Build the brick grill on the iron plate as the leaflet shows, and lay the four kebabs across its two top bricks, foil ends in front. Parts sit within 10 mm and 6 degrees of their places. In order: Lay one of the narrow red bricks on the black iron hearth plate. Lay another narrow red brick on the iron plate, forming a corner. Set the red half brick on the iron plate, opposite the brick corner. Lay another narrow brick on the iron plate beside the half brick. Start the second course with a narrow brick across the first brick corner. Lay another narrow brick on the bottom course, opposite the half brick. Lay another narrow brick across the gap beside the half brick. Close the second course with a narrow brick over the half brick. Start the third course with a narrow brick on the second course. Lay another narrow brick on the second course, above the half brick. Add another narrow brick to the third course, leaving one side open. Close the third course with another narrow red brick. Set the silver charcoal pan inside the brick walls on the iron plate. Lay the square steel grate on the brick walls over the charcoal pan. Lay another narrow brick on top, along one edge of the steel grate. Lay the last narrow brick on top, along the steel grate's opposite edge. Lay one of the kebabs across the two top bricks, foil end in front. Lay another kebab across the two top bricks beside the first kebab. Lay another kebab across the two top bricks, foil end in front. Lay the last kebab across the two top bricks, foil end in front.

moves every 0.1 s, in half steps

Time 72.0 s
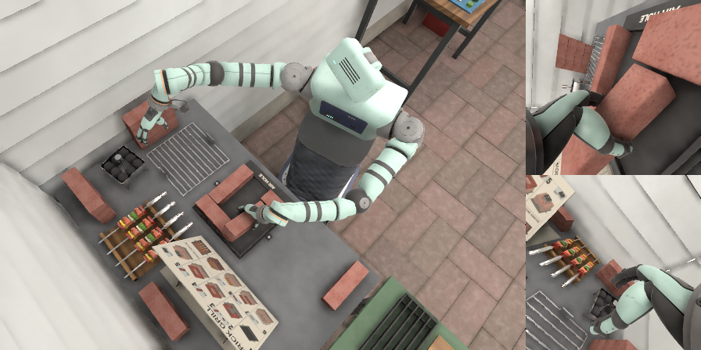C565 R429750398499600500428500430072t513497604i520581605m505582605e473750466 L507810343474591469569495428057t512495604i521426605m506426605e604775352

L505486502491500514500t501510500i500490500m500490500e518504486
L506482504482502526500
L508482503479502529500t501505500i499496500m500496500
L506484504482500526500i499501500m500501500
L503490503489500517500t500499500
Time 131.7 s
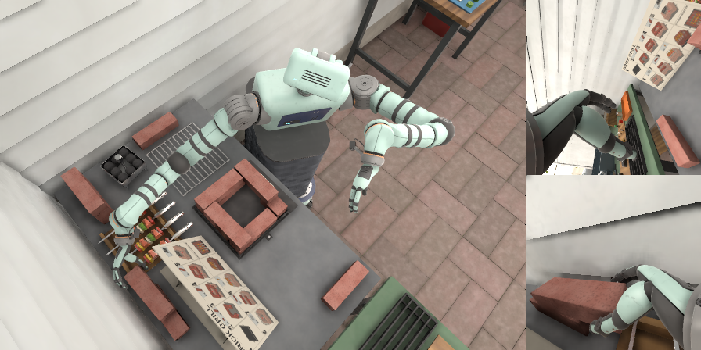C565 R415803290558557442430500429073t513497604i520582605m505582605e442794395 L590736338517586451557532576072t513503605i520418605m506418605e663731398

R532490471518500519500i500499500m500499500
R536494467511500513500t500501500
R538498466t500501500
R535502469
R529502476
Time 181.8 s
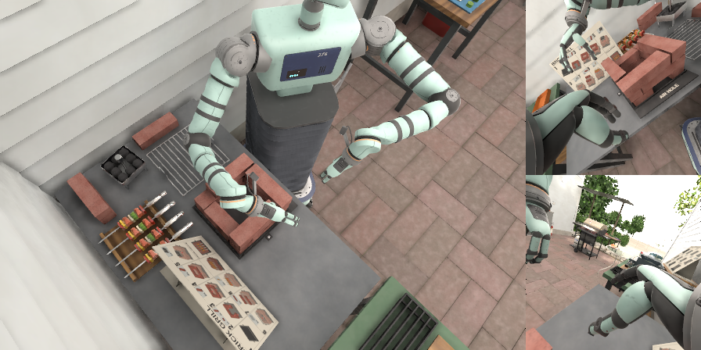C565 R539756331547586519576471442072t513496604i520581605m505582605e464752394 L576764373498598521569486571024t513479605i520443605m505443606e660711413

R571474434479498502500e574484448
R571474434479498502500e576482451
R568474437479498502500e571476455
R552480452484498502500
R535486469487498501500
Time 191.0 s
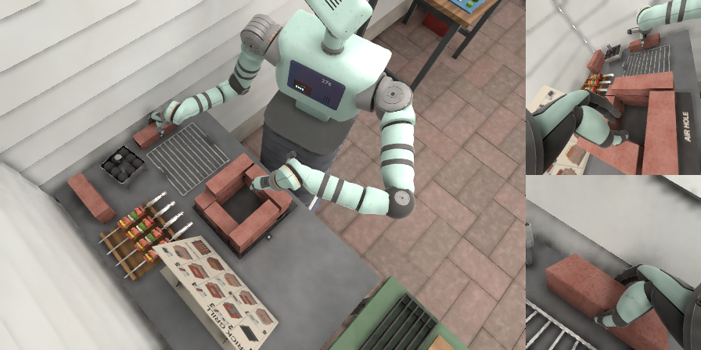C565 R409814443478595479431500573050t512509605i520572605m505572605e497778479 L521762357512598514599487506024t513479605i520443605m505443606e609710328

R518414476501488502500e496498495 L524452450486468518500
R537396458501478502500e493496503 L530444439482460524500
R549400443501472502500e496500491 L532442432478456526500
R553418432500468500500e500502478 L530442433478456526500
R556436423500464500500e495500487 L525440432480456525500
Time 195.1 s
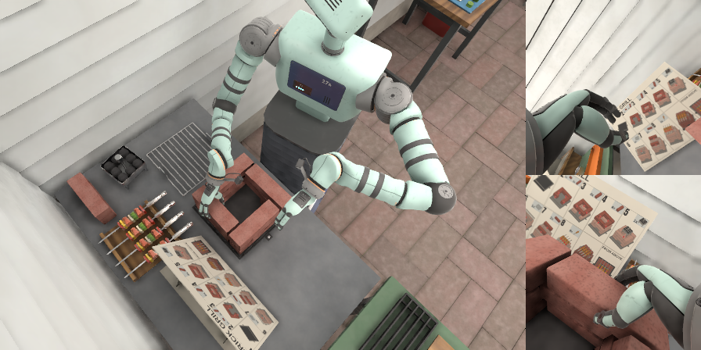C565 R479790348522595478429500429050t513509605i519572605m504572605e483771446 L532732320472591468559542569024t513479605i520443605m505443606e631703329

Rt502538488m501480496
hold
R501498502t501529493i500484498m500485497
Rt500510499i500495500m499495499
R501496502t500499500i500501500m499500500
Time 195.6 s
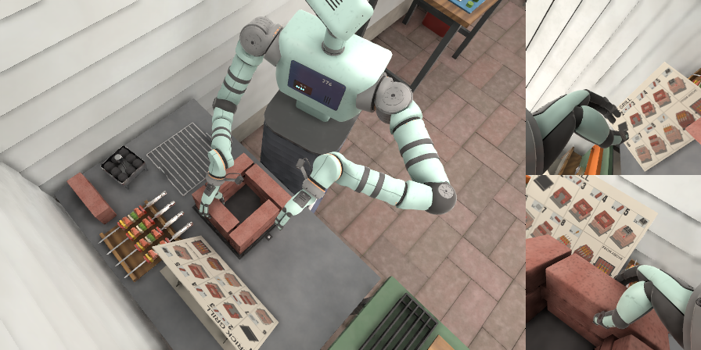C565 R479790348522595478429500429052t513508604i519573605m505573605e484771445 L532732320472591468559542569024t513479605i520443605m505443606e631703329

Rt500499500i499502500m499501500
R501494504t500499500i499502500m500502500
R501490504t501499500i499502500m500502500
R501484502t500495500i500505500m500506500
R501466502t500488499i501510500m500510500e493492488
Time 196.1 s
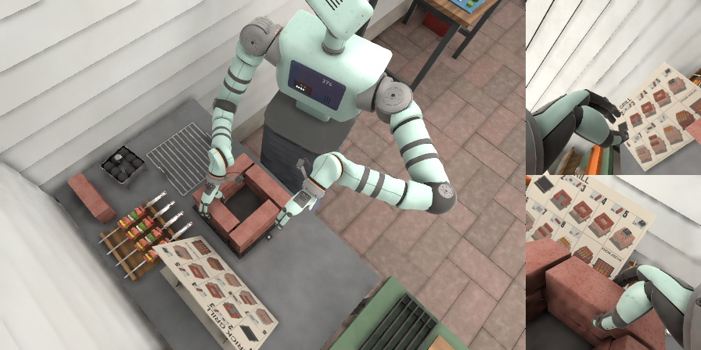C565 R479788348522595478429500429061t513504605i518578605m504577605e484771445 L532732320472591468559542569024t513479605i520443605m505443606e631703329

R497446503t499503500i502500500m501497500e491490482
R485436510503502501500i501489500m501488500e490490480
R469442519503504503500t500513500i501489500m501488500
R442466533505506502500t500505500i500490500m500495500
R419490546506510504500t500504500i500496500m500496500
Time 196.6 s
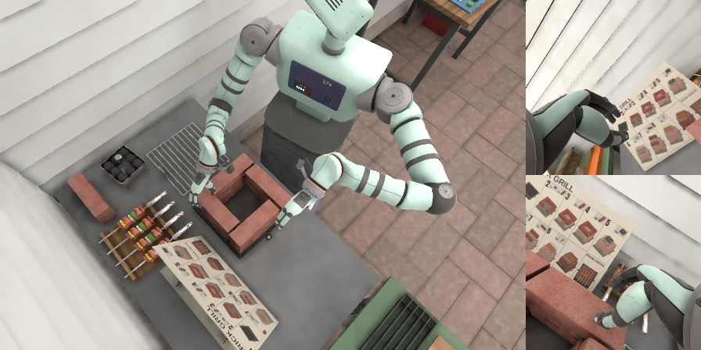C565 R469776353520596480427501432047t513509604i520569606m505570605e480769443 L532732320472591468559542569024t513479605i520443605m505443606e631703329

R411502552507512506500t500503500i500496500
R407504553508512505500t500508499m500495499
R406504551508510505500t500501500m500499500
R406504551508510505500t500506499i500496499m500496499e460482535
R406504551508512505500t500498500i500499499m500501500
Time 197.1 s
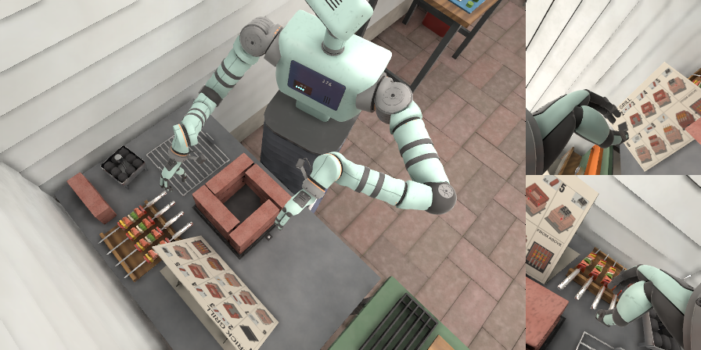C565 R443778367513598486420502440037t513515604i520565605m505565605e470766453 L532732320472591468559542569024t513479605i520443605m505443606e631703329

R409502552507512508500
R407502553507512508500i500502500
R407504553508512505500
R408504551508512505500
R410504550508512505500
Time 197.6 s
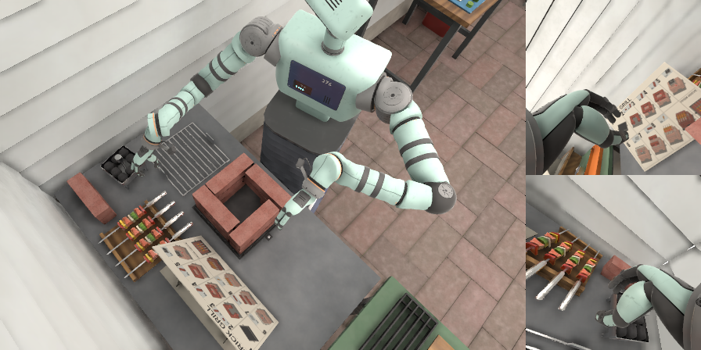C565 R416780381507599492414502450041t513513604i520566605m505566605e462760461 L532732320472591468559542569024t513479605i520443605m505443606e631703329

R410502550507512506500
R408502551507510508500
R409504552507510508500
R414504550507512506500
R432500539507510506500
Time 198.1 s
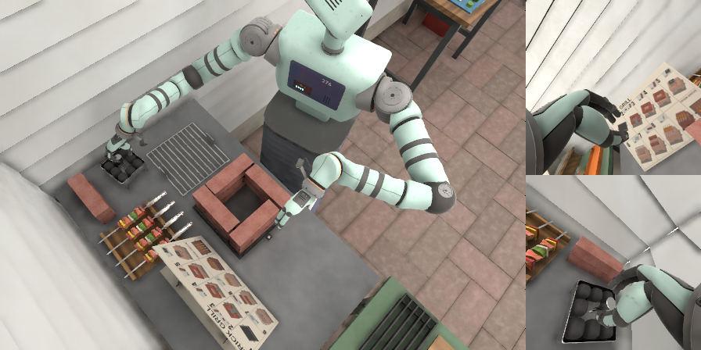C565 R391781395502600499409501459041t513513604i520566605m505566605e455753464 L532732320472591468559542569024t513479605i520443605m505443606e631703329

R454498526506506504500
R479498512
hold
hold
R503496501
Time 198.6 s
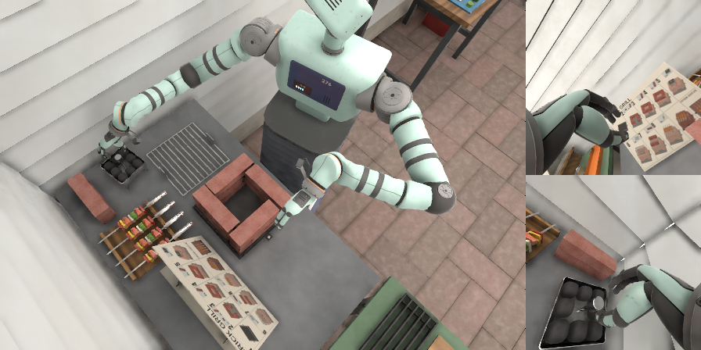C565 R386782397500600501408501461041t513513604i520566605m505566605e453751464 L532732320472591468559542569024t513479605i520443605m505443606e631703329

R503500501
R507518497498500501500
R510538494t500503500i500498500m500498500
R509542495t500509500i500492500m500492500
R506538498t500512500i500488500m500488500
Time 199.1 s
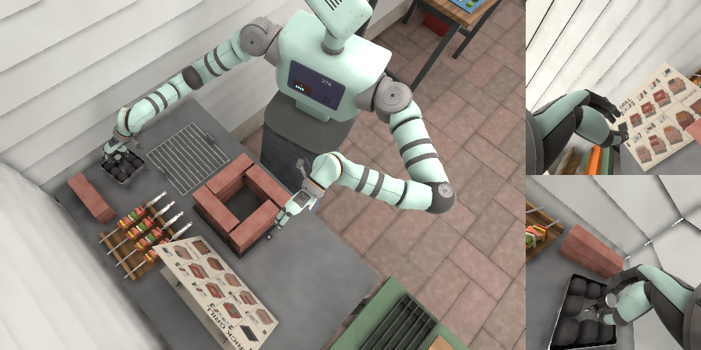C565 R387790396500600500408500461033t513517604i520562605m505562605e455753463 L532732320472591468559542569024t513479605i520443605m505443606e631703329

R503522501t500511500i500489500m500488500
Ri500492500m500499500
Rt501504499i499500500m500498499
Rt502515494i499496498m499493496
Rt503526487i498490495m499485493
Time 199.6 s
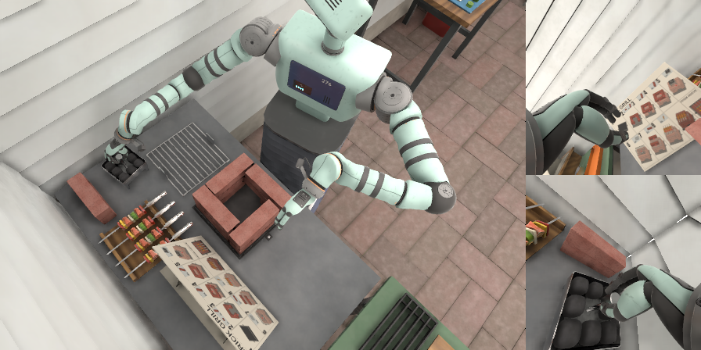C565 R387792396500600500408500461014t514528603i519553604m505558605e455754463 L532732320472591468559542569024t513479605i520443605m505443606e631703329

Rt502523489
Rt500516494i499493498m500485495
Rt499511496i500497500
Rt500509496i500494498m500493498
Rt501508496m500497499
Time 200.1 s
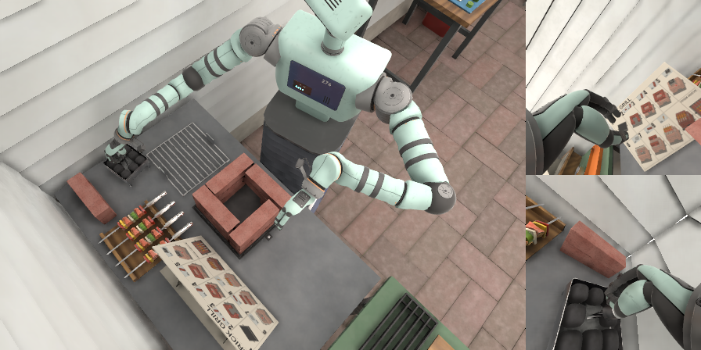C565 R387792396500600500408500461000t515542598i519548603m505546601e455754463 L532732320472591468559542569024t513479605i520443605m505443606e631703329

Rt500504499i499496499m500499500
R503494501t500496501i500501500m500504501
Rt498482505i500510502m500513503
R503494501t498473506i501516502m500517504
R503494501t498474505i501515502m500516503
R503492501t499481502
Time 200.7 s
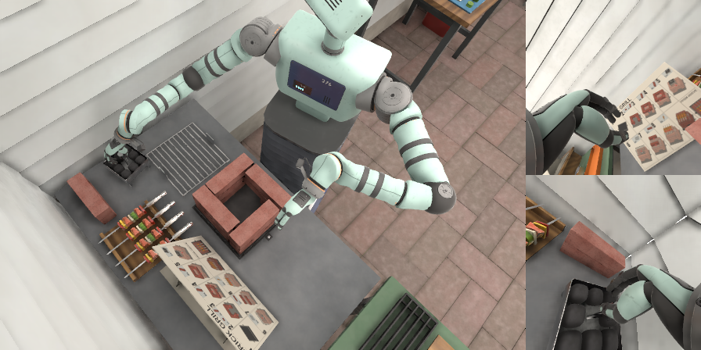C565 R387792396500600500408500461028t513520604i520562605m505561605e455754463 L532732320472591468559542569024t513479605i520443605m505443606e631703329

Rt500492500m500504500
R504496499t500498500
R503498497t500508500i500497500m500497500
R504500499t500514500i500491500m500491500
R503502501i500488500m500488500
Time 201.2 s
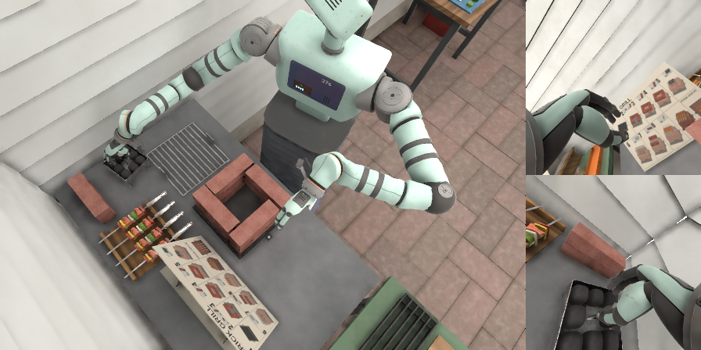C565 R388792395500600500408500461031t513518604i520562605m505562605e455754463 L532732320472591468559542569024t513479605i520443605m505443606e631703329

R503500501t500510500i500488500m500488500
Rt501507498i499496499m500496498
Rt500498500i500498500m500498500
Rt500502500i500495500m500495500
Rt499500501i500496500m500497501
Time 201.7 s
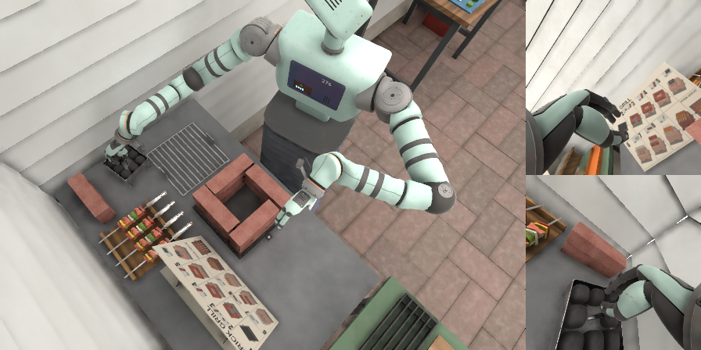C565 R388792395500600500408500461013t513526604i520552605m505552605e455754463 L532732320472591468559542569024t513479605i520443605m505443606e631703329

Rt500502501i500495500m500495500
Rt500503501i500495500m500495500
Rt500504500m500495500
Rt500505500i500494500m500495500
Rt500506500m500496500
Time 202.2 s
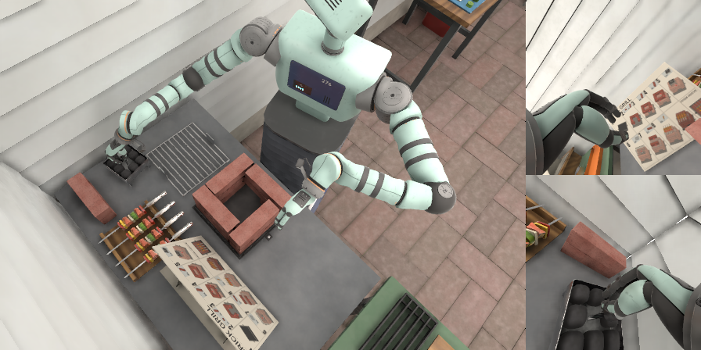C565 R388792395500600500408500461001t513531605i520545606m505545605e455754463 L532732320472591468559542569024t513479605i520443605m505443606e631703329

Rt500505500
Rt500504499i499496499m500497499
Rt502515493i497491496m499492495
Rt504527485i495486493m498486491
Rt503520489i497489495m499489493
